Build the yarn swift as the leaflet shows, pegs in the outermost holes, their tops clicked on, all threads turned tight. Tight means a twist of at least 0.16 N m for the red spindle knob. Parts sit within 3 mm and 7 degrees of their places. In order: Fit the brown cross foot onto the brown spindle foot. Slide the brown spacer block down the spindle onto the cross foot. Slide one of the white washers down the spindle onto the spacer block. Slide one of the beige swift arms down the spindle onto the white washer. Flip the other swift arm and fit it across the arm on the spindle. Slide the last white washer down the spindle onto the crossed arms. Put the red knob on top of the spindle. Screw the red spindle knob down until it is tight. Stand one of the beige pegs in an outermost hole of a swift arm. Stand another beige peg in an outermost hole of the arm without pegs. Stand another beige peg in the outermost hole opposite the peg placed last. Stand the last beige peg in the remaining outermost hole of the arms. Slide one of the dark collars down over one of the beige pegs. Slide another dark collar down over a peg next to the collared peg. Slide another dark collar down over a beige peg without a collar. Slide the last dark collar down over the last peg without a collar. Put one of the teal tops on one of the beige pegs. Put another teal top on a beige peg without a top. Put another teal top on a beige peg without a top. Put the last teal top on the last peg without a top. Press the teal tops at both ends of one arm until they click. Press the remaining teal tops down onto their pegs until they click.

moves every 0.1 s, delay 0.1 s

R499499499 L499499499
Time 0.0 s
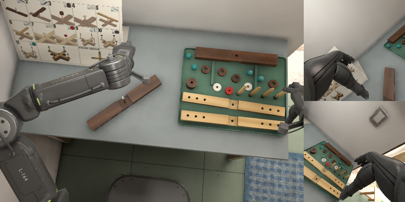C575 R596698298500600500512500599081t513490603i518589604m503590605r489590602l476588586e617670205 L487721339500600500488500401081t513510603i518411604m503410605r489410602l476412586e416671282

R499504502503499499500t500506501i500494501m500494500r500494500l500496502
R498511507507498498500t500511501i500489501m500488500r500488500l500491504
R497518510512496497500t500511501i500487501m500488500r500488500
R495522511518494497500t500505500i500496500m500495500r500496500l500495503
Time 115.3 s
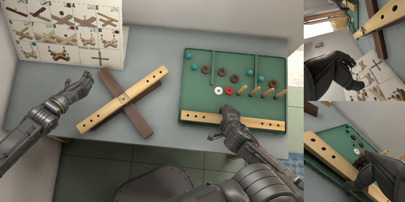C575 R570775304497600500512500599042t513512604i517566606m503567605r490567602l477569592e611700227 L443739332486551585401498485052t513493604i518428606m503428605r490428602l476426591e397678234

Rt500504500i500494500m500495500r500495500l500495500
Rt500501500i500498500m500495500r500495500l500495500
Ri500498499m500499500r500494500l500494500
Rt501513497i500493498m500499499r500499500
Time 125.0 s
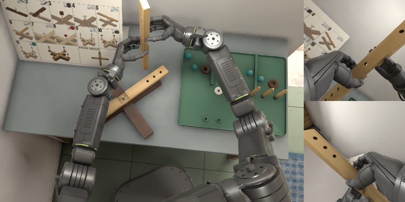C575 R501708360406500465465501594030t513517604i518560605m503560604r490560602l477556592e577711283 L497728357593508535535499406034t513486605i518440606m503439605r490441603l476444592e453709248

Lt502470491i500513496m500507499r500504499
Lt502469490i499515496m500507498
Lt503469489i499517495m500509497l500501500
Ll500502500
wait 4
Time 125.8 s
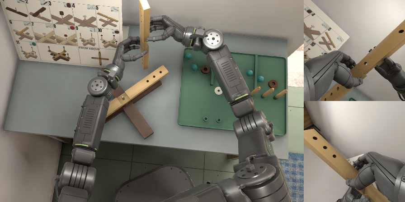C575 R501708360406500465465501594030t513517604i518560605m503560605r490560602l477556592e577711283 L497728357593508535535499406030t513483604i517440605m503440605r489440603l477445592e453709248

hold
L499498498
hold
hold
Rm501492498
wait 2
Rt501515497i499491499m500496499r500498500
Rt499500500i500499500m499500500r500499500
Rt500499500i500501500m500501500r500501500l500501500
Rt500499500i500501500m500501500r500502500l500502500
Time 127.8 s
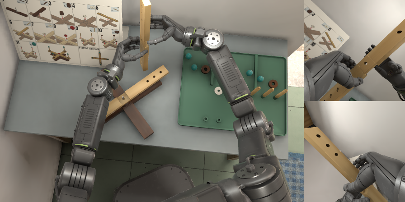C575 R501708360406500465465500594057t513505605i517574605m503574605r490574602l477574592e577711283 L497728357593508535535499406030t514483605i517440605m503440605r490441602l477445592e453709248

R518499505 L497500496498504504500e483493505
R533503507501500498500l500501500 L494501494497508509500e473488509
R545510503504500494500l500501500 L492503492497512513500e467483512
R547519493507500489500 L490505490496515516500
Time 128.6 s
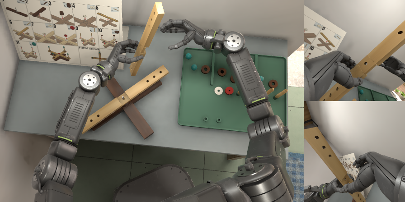C575 R518717357407517467466497594056t512504605i517573605m503574605r489574602l477576591e588710278 L494731354594529516517499401030t513483605i517440605m503440605r489440602l477445592e439702253

R518541456514502477500 L489506489499517519500
R517542456514502477500 L489506489500517520500
R517542455513502478500 L489507488501518520500
R517541455513502478500 L489506488502518520500
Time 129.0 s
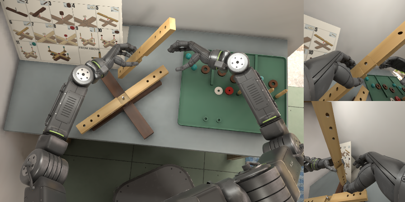C575 R524730344414543474467492594056t512504605i517573605m503574605r489574602l477576592e598710265 L490734350588548499499499400030t513483605i517440605m503440605r489440602l477445592e435697256

R517541454513503478500 L490506488502517519500
R517541455513503477500 L490506488503517519500
R516542455513504478500 L491506487504517518500
R516543455513504478500 L491506487506517518500
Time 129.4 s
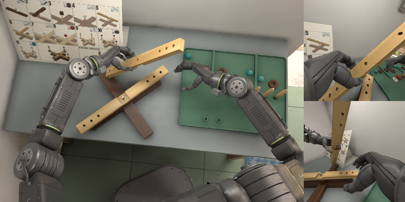C575 R530744331426565484468486594056t512504605i517573605m503574605r489574602l477576591e605707252 L487737346575565485481499402030t513483605i517440605m503440605r489440602l477445592e433692259

R515545455513505478500 L491507487506517518500
R514543460512504480500 L491506487507517518500
R511539468509503484500 L491507486508517518500
R507530478506502489500 L491507487509517517500e492490503
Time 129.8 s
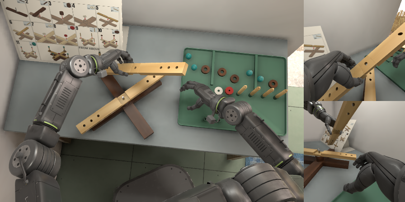C575 R536759319443582497469481593056t512504605i517573605m503574605r489574602l477576591e607706238 L484740342557579477463500407030t513483605i517440605m503440605r489440602l477445592e432689261

R504519487 L491507487509517517500e491491501
L492508487510517516500e491492500
L491507486510517516500
L491508485511517515500
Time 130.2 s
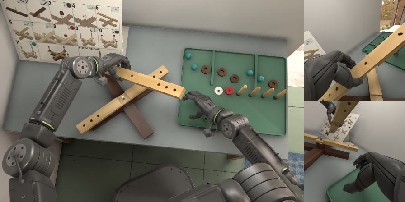C575 R538767314451587503468479593056t512504605i517573605m503574605r489574602l477576591e604708232 L480743339537590477447500415030t513483605i517440605m503440605r489440602l477445592e429686261

L491507485512517515500
R499499499 L491508484513517514500
L491508485513517513500
L491510485514517513500
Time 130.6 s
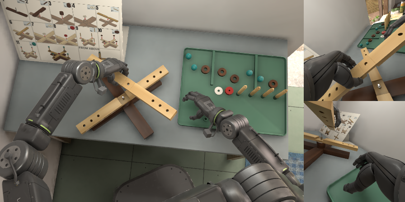C575 R538767313451587503468479593056t512504605i517573605m503574605r489574602l477576591e604708232 L477746335518597484433500426030t513483605i517440605m503440605r489440602l477445592e425685259

L492511485514517512500t500470489r501503500
L492513486513515510500
L494516489510511507500
L495515492506507505500
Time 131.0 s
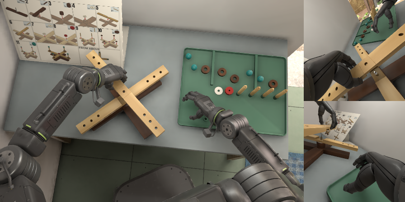C575 R538767313451587503468479593056t512504605i517573605m503574605r489574602l477576591e604708232 L474750331503600497421501439030t513483604i517440605m503440605r490440602l477445592e421686256

L498510495
hold
L500500498501501500500
hold
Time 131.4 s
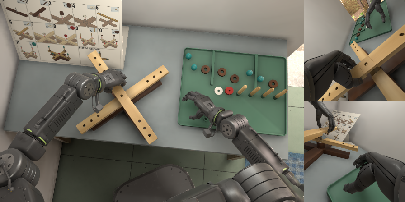C575 R538767313451587503468479593056t512504605i517573605m503574605r489574602l477576591e604708232 L473754329498600503417500444030t512483604i517440605m504440605r490440602l477445592e420688255

hold
hold
L500502499498499498500
L500505500496498497500
L501508500496498496500t502470490m500511496r500504499l500501500
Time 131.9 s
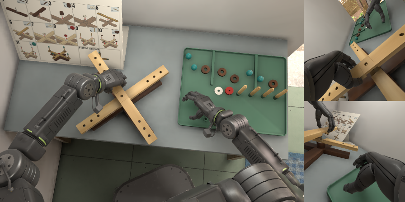C575 R538767313451587503468479593056t512504605i517573605m503574605r489574602l477576591e604708232 L473754329499600503417501445030t512483604i517440605m504440605r490440602l477445592e420688254

L501510500496498497500
L500510499
L499509499
hold
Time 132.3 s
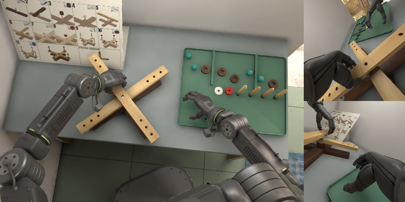C575 R538767313451587503468479593056t512504605i517573605m503574605r489574602l477576591e604708232 L473757330502600499418501443030t513483605i517440605m503440605r490440602l477446592e423690255

hold
hold
hold
L500500499500501500500
L500502499
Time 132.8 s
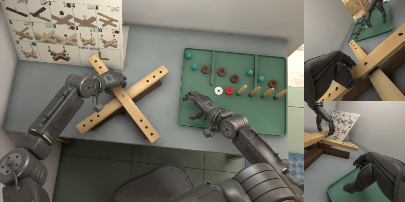C575 R538767313451587503468479593056t512504605i517573605m503574605r489574602l477576591e604708232 L473758330502600498418501443030t513483605i517440605m503440605r490440602l477446592e424690255

L500503498
L500504498500501500500
L500504498
L500503499
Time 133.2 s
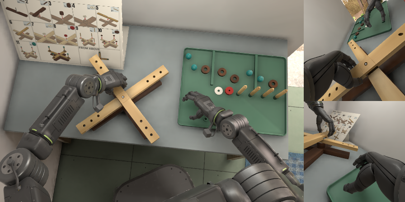C575 R538767313451587503468479593056t512504605i517573605m503574605r489574602l477576591e604708232 L473760330502600498418501443030t513483605i517440605m503440605r490440602l477446592e424691255

L500502499
hold
hold
hold
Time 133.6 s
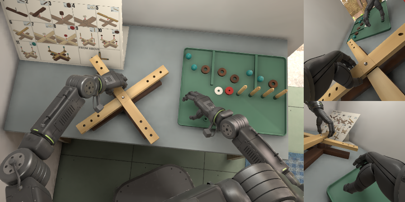C575 R538767313451587503468479593056t512504605i517573605m503574605r489574602l477576591e604708232 L473761330502600498417501444030t513483605i517440605m503440605r490440602l477446592e425691255

hold
L499500499
L499502499
L499505499
L500506498
L500506498
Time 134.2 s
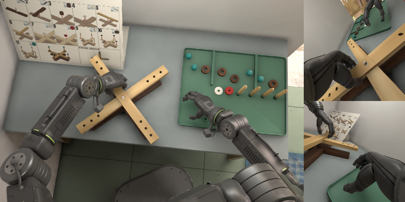C575 R538767313451587503468479593056t512504605i517573605m503574605r489574602l477576591e604708232 L473762330502600498417501444030t513483605i517440605m503440605r490440602l477446592e426692255

L500505498
hold
hold
hold
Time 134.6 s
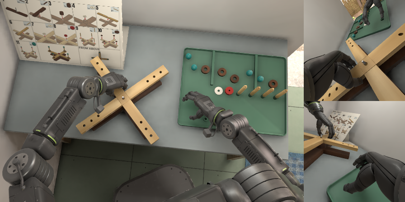C575 R538767313451587503468479593056t512504605i517573605m503574605r489574602l477576591e604708232 L473764330502600498417501444030t513483605i517440605m503440605r490440602l477446592e427693255

hold
Rt500499500i499503501m500496499r500499500
Rt500494501i498508501m500482492r500486497l501494501 L499499499
Rt500489500i496512500m501469477r501467482l503473498
Rt500488498i496511498m502470466r502463463l506458480
Rt500491498m502482468r502477460l504467461
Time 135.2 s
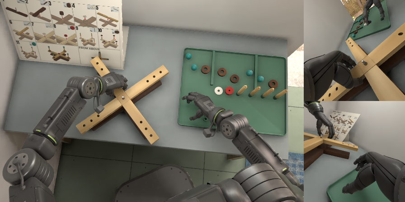C575 R538767313451587503468479593057t512498605i515582606m503554595r489557597l478565594e604708232 L473764330502600498417501444030t513483605i517440605m503440605r490440602l477446592e427693255

Ri499503499m501494481l502487462
Rl500499480
Rm500500497r500500496l500502494
Rt500503501i500498501l500501497 Lt502477493i500513497m501508497r500502500
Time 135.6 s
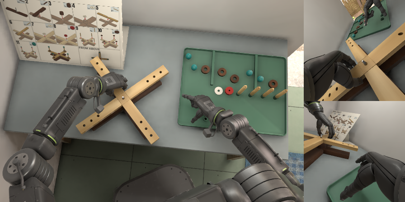C575 R538767313451587503468479593061t512489603i513589604m505537564r491534558l482532553e604708232 L473764330502600498417501444030t513483605i517440605m503440605r490440602l477446592e427693255

Rt501508501i500492501l500501498 Lt500492498i500504499m500503499r500501500
Rt501510498i500489496 Lt500501500i500499500m500499500r500499500l500499500
Rt500511493i500489492 Li500499500l500498500
Rt500512487i500489487 Lt500501500i500498500m500498500r500498500l500497500
Rt500511489i500490491 Lt500501500i500498500m500498500r500497500l500497500
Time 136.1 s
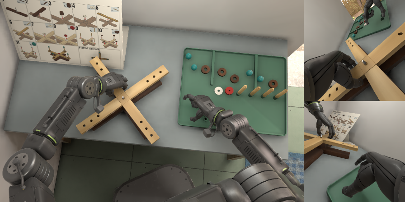C575 R538767313451587503468479593043t513501602i513576601m505537562r491534555l482533550e604708232 L473764330502600498417501444034t513485605i517438606m503439605r490439602l477445592e427693255

Rt500504498i500499500 Lt500506500i500495500m500494500r500494500l500493500
Rt500507499i501494499m500500498r500500499l500500499 Lt500510500i500490500m500489501r500489500l500485500
Rt500502498i501498498m500499500r501500500l501500500 Lt500509500i500490500m500489501r500489500l500485500
Rt500500497i500499497m500500501 Lm500494500r500493500
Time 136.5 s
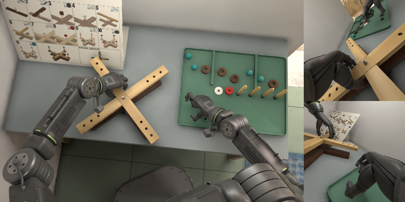C575 R538767313451587503468479593029t513510594i513568595m505537562r491534555l482533550e604708232 L473764330502600498417501444046t513491605i517433606m503432605r490433602l477436592e427693255

Rt500499498i500500498m500500501r500500501
Rt500500499i500500499
R501499500t500501500 L499498499t500499500
R508500505500502496500t500501500 L497491500
R518500511500505492500 L493482502501499500500
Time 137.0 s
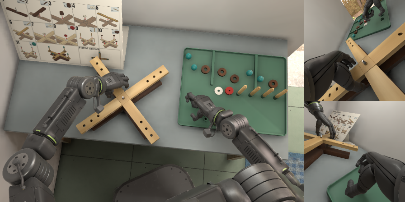C575 R538767313451587503468479593026t513512591i513566591m505537562r492534556l483533550e604708232 L473764330502600498417501444057t513496605i517426606m503426605r490426602l477426592e427693255

R530500519500508486500 L484472508503499500500
R540500525499510481500 L475465513505498499500
R546500529499512477500 L467462518507498499500
R550501532498512476500 L465465519507498498500
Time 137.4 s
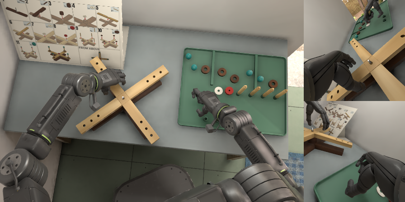C575 R546767318461592505472483594026t513513591i513566591m505537562r492534556l483533550e601710230 L470757332502600500418502443056t513495605i517426606m503426605r490426602l477426592e423690255

R551502533498512475500 L470477516506499499500
R550504532497511476500 L478490511504499499500
R541509526497509480500 L488499506
R531513519498507485500
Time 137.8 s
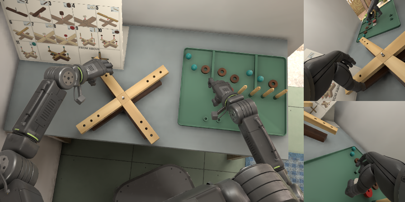C575 R561769329485599506480491598026t513513591i513566591m505537562r492534556l483533550e596714234 L460749338504600507419507442056t513495605i517426606m503426605r490426602l477426592e419687254

R518511511 L498500500501500500500
hold
R503502501500501497500 L499499498
hold
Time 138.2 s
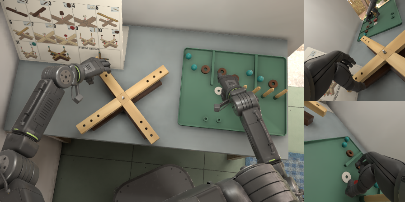C575 R570772334498600505485495599026t513513591i513566591m505537562r492534556l483533550e594715238 L459749339504600508419508442056t513495605i517426606m503426605r490426602l477426592e419687254

hold
hold
hold
hold
L500499499
